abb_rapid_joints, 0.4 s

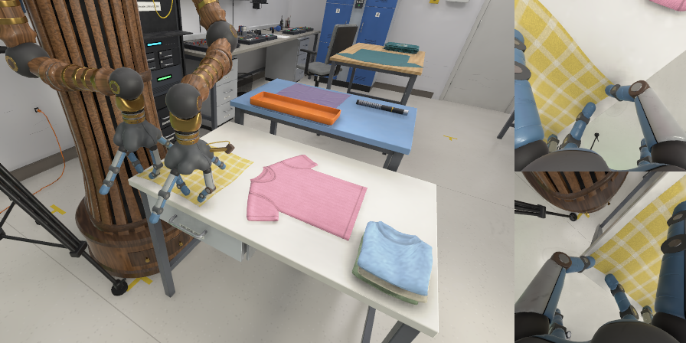R joints -2 -7 -25 103 -3 -96 4, 432 -37 725, -1 0 -100, 92 38 0, 34, tips 0 -27 179, 144 0 160, 0 27 179, -144 0 160. L joints 28 34 -81 77 33 -84 -110, 618 40 724, 0 0 -100, 92 38 0, 33, tips 0 27 179, 146 0 157, 0 -27 179, -146 0 157. Torso joints 478. Base. Camera 1191 -205 1231, -63 53 -57, 61 79 6
T_ROB_R: MoveAbsJ [-1.8,-7.3,-25.2,102.5,-3.1,-96.0,3.9], vmax, fine, tool0;
T_ROB_R: g_MoveTo 33.8;
T_ROB_R: Set_thumb [0.0,-26.8,178.8];
T_ROB_R: Set_index [143.7,0.0,159.7];
T_ROB_R: Set_middle [0.0,26.6,178.5];
T_ROB_R: Set_ring [-143.7,0.0,159.7];
T_ROB_L: MoveAbsJ [27.8,33.7,-81.1,76.7,33.3,-83.8,-110.1], vmax, fine, tool0;
T_ROB_L: g_MoveTo 33.4;
T_ROB_L: Set_thumb [0.0,26.5,179.0];
T_ROB_L: Set_index [146.0,0.0,157.2];
T_ROB_L: Set_middle [0.0,-26.5,178.6];
T_ROB_L: Set_ring [-145.6,0.0,157.4];
Set_torso [478.0];
Set_base [0.0,0.0,0.0];

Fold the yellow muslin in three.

T_ROB_R: MoveAbsJ [-1.8,-7.3,-25.2,101.6,-3.1,-95.1,4.0], vmax, fine, tool0;
T_ROB_R: g_MoveTo 34.2;
T_ROB_R: Set_index [146.2,0.0,157.3];
T_ROB_R: Set_middle [0.0,27.0,178.7];
T_ROB_R: Set_ring [-146.2,0.0,157.3];
T_ROB_L: MoveAbsJ [27.5,33.6,-81.1,75.8,33.1,-83.1,-110.3], vmax, fine, tool0;
T_ROB_L: g_MoveTo 33.7;
T_ROB_L: Set_thumb [0.0,27.2,178.7];
T_ROB_L: Set_index [146.1,0.0,157.1];
T_ROB_L: Set_middle [0.0,-26.9,178.7];
T_ROB_L: Set_ring [-145.6,0.0,157.5];
Set_base [0.2,0.0,0.0];
